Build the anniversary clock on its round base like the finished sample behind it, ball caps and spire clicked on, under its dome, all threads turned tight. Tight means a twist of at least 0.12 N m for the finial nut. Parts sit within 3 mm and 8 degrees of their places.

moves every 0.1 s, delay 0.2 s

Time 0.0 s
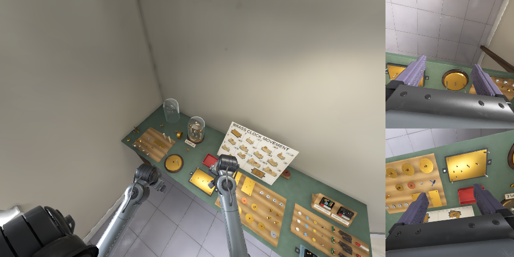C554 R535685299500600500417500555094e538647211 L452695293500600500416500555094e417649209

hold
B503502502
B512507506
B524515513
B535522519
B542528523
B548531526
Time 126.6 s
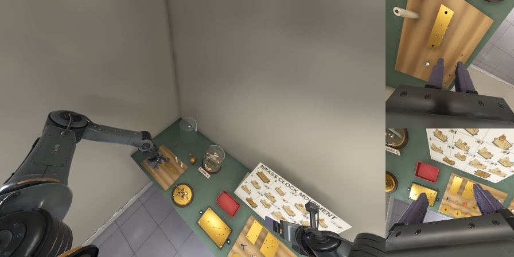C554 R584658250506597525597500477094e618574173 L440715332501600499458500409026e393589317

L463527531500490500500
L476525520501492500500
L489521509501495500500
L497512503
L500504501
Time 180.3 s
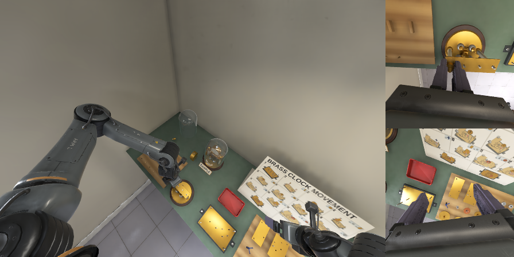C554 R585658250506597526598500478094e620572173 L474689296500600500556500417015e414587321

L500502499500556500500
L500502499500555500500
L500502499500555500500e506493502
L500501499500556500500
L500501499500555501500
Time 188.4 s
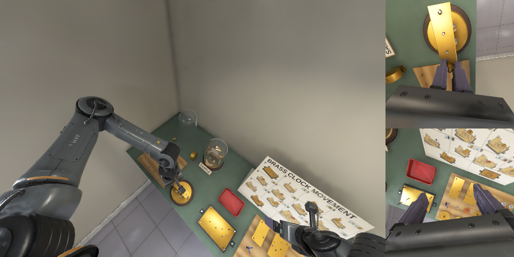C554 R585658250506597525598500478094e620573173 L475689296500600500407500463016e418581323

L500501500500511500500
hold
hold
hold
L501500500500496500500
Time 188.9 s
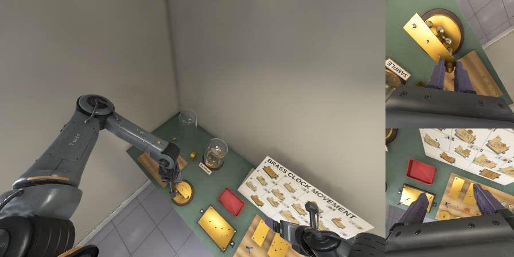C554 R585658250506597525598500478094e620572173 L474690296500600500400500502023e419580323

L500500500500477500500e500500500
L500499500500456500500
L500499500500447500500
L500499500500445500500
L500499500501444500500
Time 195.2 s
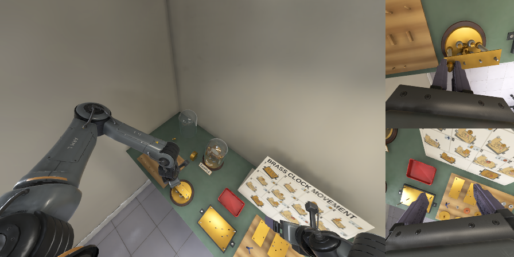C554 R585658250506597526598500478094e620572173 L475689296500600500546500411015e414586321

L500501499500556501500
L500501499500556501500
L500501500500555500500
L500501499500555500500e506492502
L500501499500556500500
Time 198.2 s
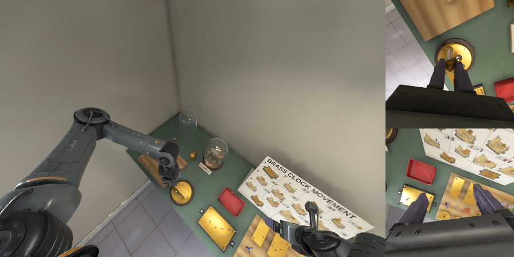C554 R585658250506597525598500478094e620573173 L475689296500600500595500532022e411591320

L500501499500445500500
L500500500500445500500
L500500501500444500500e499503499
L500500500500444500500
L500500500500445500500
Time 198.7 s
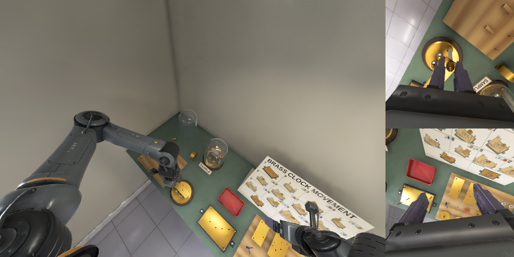C554 R585658250506597525598500478094e620572173 L475689296500600500520500598022e410594319

L500500500500445500500
L500500500500445500500e499504498
L500500500500448500500
L500500500500468500500
L500500500500489500500
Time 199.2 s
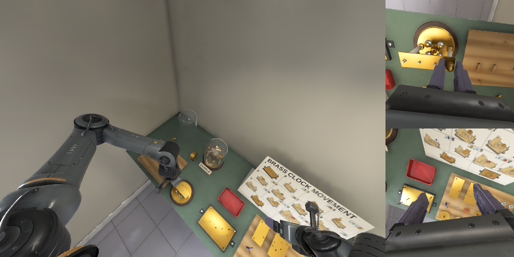C554 R585657250506597525598500478094e620572173 L475689296500600500432500573022e409596318

L500500500
hold
L500500500500500500478
hold
hold
hold
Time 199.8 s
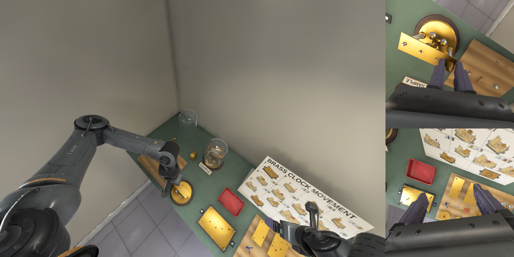C554 R585658250506597525598500478094e620572173 L475689296500600500409500542022e409597317

hold
hold
L500500499500504500500
L500500499500522500500
L500501499500542500500e501496502
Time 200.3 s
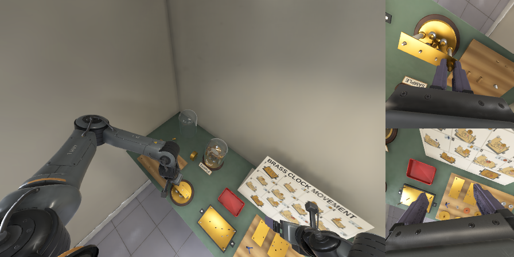C554 R585658250506597525598500478094e620572173 L475689296500600500409500542016e409597317

L500501500500551500500
L500501500500552500500
L500502499500552500500e503495502
L500502499500552500500
L500502499500552500500
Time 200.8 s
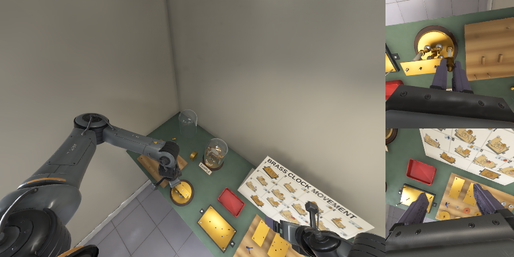C554 R585658250506597525598500478094e620572173 L475689296500600501460500592016e409595318

L500502500500552500500
L500502500500553501500e504495503
L500502500500553501500
L500502499500552500500
L500502499500552500500e503495502
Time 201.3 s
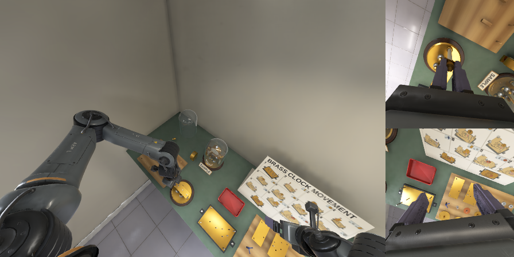C554 R585658250506597525598500478094e620572173 L475689296500600500554500584016e411592319

L500502499500553500500
L500502500500553500500
L500502500500552500500
L500502500500549500510e506494502
L500502500500531500507
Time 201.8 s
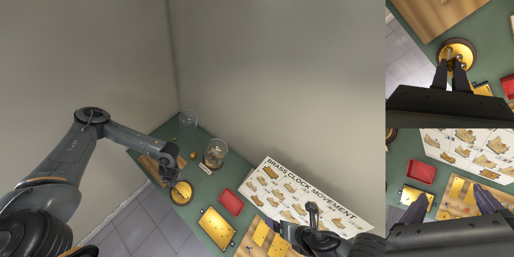C554 R585658250506597526598500478094e620572173 L475689296500600500600500500016e412590320

hold
hold
hold
hold
L500500500500496500500
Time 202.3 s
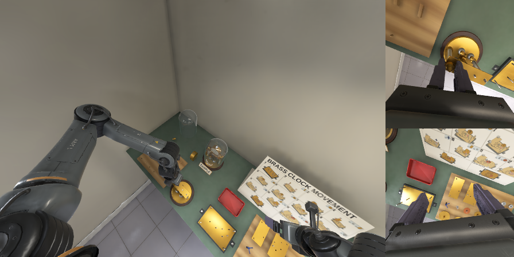C554 R585658250506597525598500478094e620572173 L475689296500600500589500455023e413588321

L500499500500478500500
L500499500500458500500
L500499500500449500500
L500499500500448500500
L500499500500447500500e499503499
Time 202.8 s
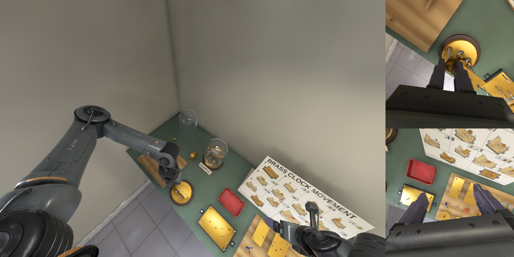C554 R585658250506597525598500478094e620572173 L474689296500600500599500486023e412589320

L500500500500447500500
L501500500500447500500
L500500499500447500500
L500500500500447500500e499503499
L500500500500448500500
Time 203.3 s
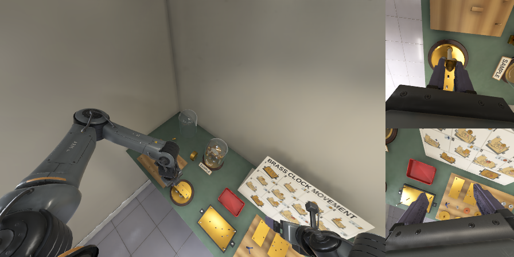C554 R585657250506597525598500478094e620572173 L475689296500600500565500576023e411592319

L500500501500448500500
L500500500500447500500
L500500500500447500500
L500500500500447500500e498502499
L500500500500447500500
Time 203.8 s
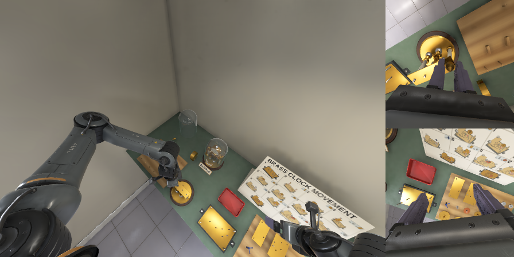C554 R585657250506597525598500478094e620572173 L475689296500600500472500596023e410594318

L500500500500451500500
L500501499500470500500
L500500500500489500500
hold
hold
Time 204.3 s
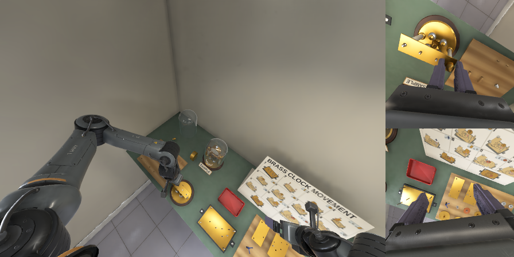C554 R585658250506597525598500478094e620572173 L475689296500600500409499542023e409597317

L500500500500501500477
hold
hold
hold
hold
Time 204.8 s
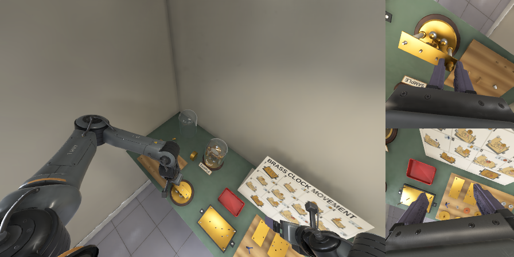C554 R585658250506597525598500478094e620572173 L475689296500600500409499541018e409597317

hold
L500500499500503499500
L500501499500519499500
L500501499499536500500e502495502
L500501499499545500500
L500502499500546500500
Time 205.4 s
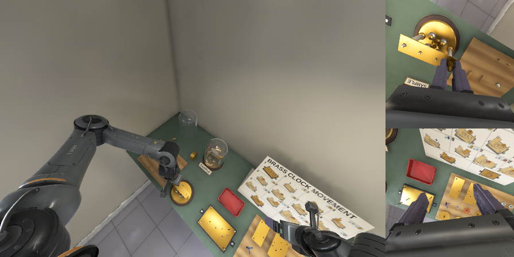C554 R585658250506597526598500478094e620572173 L475689296500600501414500551016e409597317

L500502499500546500500
L500502499500543500500
L500502499500527500500
hold
hold
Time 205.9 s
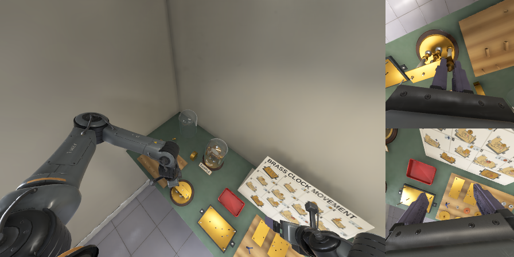C554 R585658250506597526598500478094e620573173 L475689296500600500474500596016e410595318

hold
L500502499500520500500e503496502
L500502499500541500500
L500502500500548500500
L500502500500548500500
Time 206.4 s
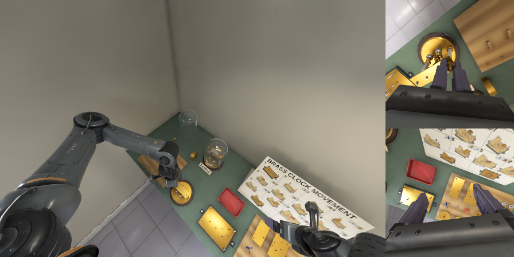C554 R585658250506597526598500478094e620573173 L475689296500600500501500600016e410594319

L500502500500549500500
L500502500501549500500e505493503
L500501500501549500500
L500501500500549500500
L500501500500549500500
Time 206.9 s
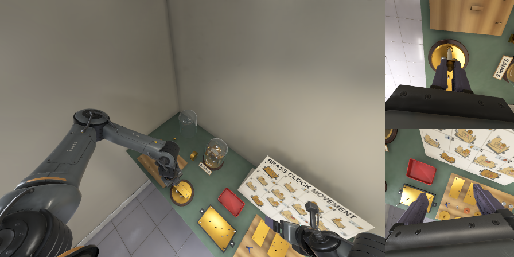C554 R585657250506597526598500478094e620572173 L475689296500600500579500561015e411591320

L500501500500546500500
L500501500500529500500
hold
hold
L500500500500500500500
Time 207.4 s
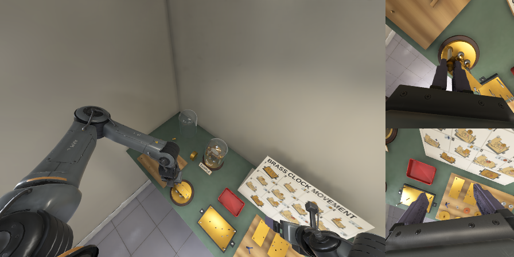C554 R585658250506597525598500478094e620572173 L474689296500600500599500486015e412589320

L500500500500500500510
L500500500501500500507
hold
L500500500500500500500
hold
hold
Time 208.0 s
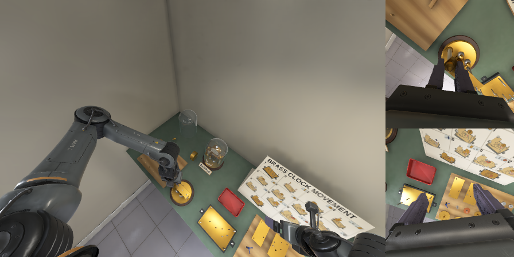C554 R585658250506597525598500478094e620572173 L474689296500600500599500485022e412589320

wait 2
L500486500
L500473500
L500470501e499482503
L500475500e501479504
L500485500
